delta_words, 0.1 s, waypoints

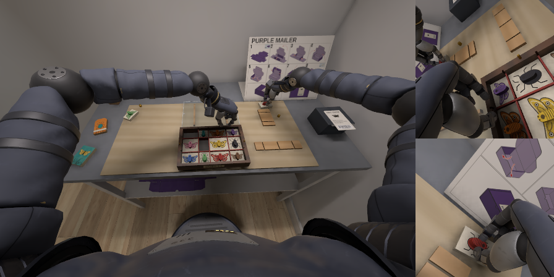R 311 483 586, 0 100 0, -16 0 99, 1, tips 15 34 124, 16 57 126, 6 44 73, -10 41 65, -21 39 59. L 77 443 394, 1 100 2, -98 2 -17, 10, tips 14 -29 124, 15 -64 125, 7 -44 69, -10 -41 61, -21 -40 55. Base. Camera 522, 0 81 58, 100 0 0

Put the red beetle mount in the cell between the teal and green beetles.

R left 2 up 28 near 1 close 1t501511496i502489496m500500496r500500496l500501496 L left 108 up 6 away 26 tipaway 2 ccw 13 open 1t500500500i500500500m500501505r500502504l501501503 B500500500
